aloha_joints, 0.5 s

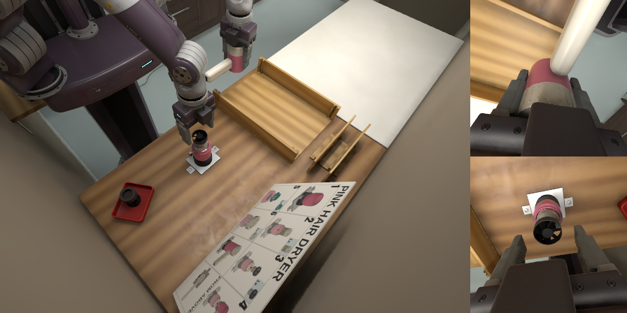R joints -30 30 17 91 0 43 30, 432 24 1016, 0 0 -100, 0 -100 0, 72. L joints 19 3 22 120 -1 35 -97, 334 285 1054, -1 0 -100, -98 -19 0, 58. Torso joints 771. Base. Camera 752 -204 1551, -31 39 -87, 73 68 5
[0.330, 0.050, 0.388, 2.101, -0.012, 0.604, -1.696, 0.62, -0.521, 0.520, 0.293, 1.583, -0.003, 0.745, 0.525, 0.77, 0.771, 0.000, 0.000, 0.000]

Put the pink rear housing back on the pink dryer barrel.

[0.229, 0.043, 0.374, 2.091, -0.010, 0.635, -1.598, 0.51, -0.430, 0.222, 0.350, 1.885, -0.003, 0.688, 0.436, 0.77, 0.771, 0.000, 0.000, 0.000]
